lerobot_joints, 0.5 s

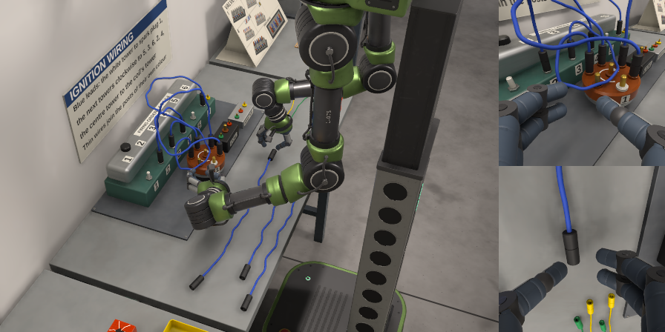R joints -22 -14 97 1 -111 23, 325 -158 54, 23 -17 -96, 97 6 23, 29, tips 0 -23 146, 12 22 146, -12 22 146. L joints 24 -9 79 65 -103 -22, 440 139 133, 67 -68 -29, -73 -66 -14, 28, tips 0 23 145, 12 -22 147, -12 -22 147. Torso joints 824. Base. Camera -201 1328 1420, 28 -68 -68, -93 -38 0
{"right_j1.pos": -21.7, "right_j2.pos": -14.0, "right_j3.pos": 96.7, "right_j4.pos": 0.9, "right_j5.pos": -111.1, "right_j6.pos": 23.3, "right_grip.pos": 23, "right_thumb_x.pos": 0.0, "right_thumb_y.pos": -23.3, "right_thumb_z.pos": 145.7, "right_index_x.pos": 11.5, "right_index_y.pos": 22.4, "right_index_z.pos": 146.4, "right_middle_x.pos": -11.5, "right_middle_y.pos": 22.3, "right_middle_z.pos": 146.3, "left_j1.pos": 24.2, "left_j2.pos": -9.1, "left_j3.pos": 79.0, "left_j4.pos": 64.9, "left_j5.pos": -102.8, "left_j6.pos": -21.7, "left_grip.pos": 22, "left_thumb_x.pos": 0.0, "left_thumb_y.pos": 23.0, "left_thumb_z.pos": 145.4, "left_index_x.pos": 11.5, "left_index_y.pos": -22.5, "left_index_z.pos": 146.6, "left_middle_x.pos": -11.5, "left_middle_y.pos": -22.1, "left_middle_z.pos": 146.6, "t1.pos": 823.7, "forward.pos": 0.0, "left.pos": 0.0, "turn_left.pos": 0.0}

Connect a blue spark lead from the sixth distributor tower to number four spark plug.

{"right_j1.pos": -21.7, "right_j2.pos": -14.0, "right_j3.pos": 96.6, "right_j4.pos": 0.9, "right_j5.pos": -111.1, "right_j6.pos": 23.3, "right_grip.pos": 23, "right_thumb_x.pos": 0.0, "right_thumb_y.pos": -24.2, "right_thumb_z.pos": 145.8, "right_index_x.pos": 11.5, "right_index_y.pos": 23.4, "right_index_z.pos": 146.8, "right_middle_x.pos": -11.5, "right_middle_y.pos": 22.4, "right_middle_z.pos": 146.3, "left_j1.pos": 26.3, "left_j2.pos": 0.5, "left_j3.pos": 56.4, "left_j4.pos": 80.7, "left_j5.pos": -102.9, "left_j6.pos": -34.1, "left_grip.pos": 22, "left_thumb_x.pos": 0.0, "left_thumb_y.pos": 23.2, "left_thumb_z.pos": 145.1, "left_index_x.pos": 11.5, "left_index_y.pos": -22.0, "left_index_z.pos": 146.6, "left_middle_x.pos": -11.5, "left_middle_y.pos": -22.0, "left_middle_z.pos": 146.1, "t1.pos": 823.7, "forward.pos": 0.0, "left.pos": 0.0, "turn_left.pos": 0.0}
